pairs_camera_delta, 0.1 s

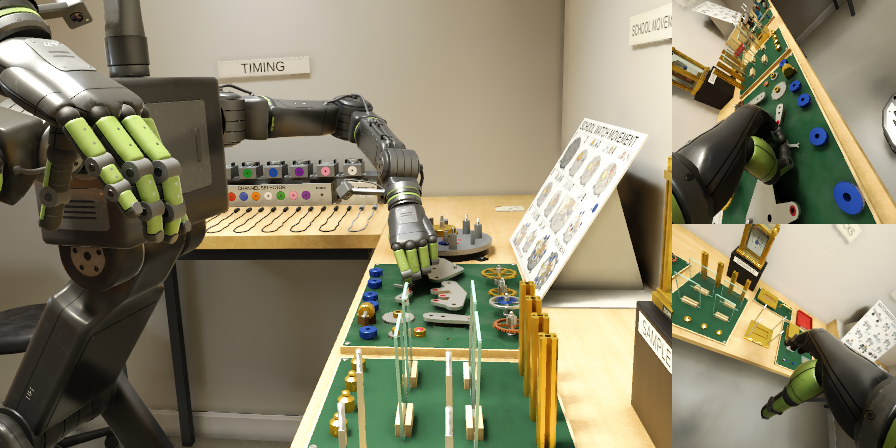R -173 -4 481, 5 98 22, 93 3 -36, 96, tips 15 -12 123, 21 106 124, 4 106 125, -13 107 122, -28 104 102. L 124 107 1065, 15 98 16, 4 -17 99, 0, tips 18 -38 107, 18 -57 109, 7 -44 74, -10 -40 66, -21 -39 60. Base. Camera 344, -5 -98 -21

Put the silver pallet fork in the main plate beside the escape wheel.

R: position x=+0 y=+0 z=+0 | L: position x=+0 y=+0 z=+0 thumb thumb_x=+0 thumb_y=-1 thumb_z=+0 index index_x=+1 index_y=+6 index_z=-1 middle middle_x=+0 middle_y=+0 middle_z=+0 ring ring_x=+0 ring_y=+0 ring_z=+0 little little_x=+0 little_y=+0 little_z=+0 | base forward=+0 left=+0 turn_left=+0.0
